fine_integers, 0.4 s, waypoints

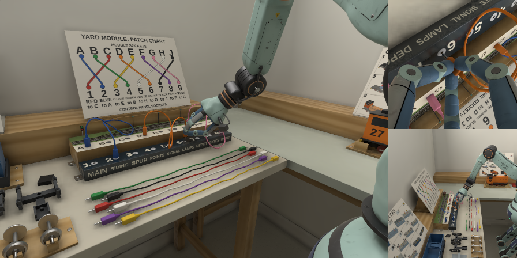R 542 -60 72, 51 51 -69, 47 51 72, 5, tips 0 -6 145, 12 5 146, -11 5 146. Base. Camera -39 349 326, 76 -56 -33, -58 -81 4
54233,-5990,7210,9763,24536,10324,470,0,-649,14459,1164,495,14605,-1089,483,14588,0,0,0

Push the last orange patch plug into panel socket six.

54792,-5899,6610,9780,24695,10192,0,0,-693,14488,-536,295,13805,442,193,13811,-62,7,1
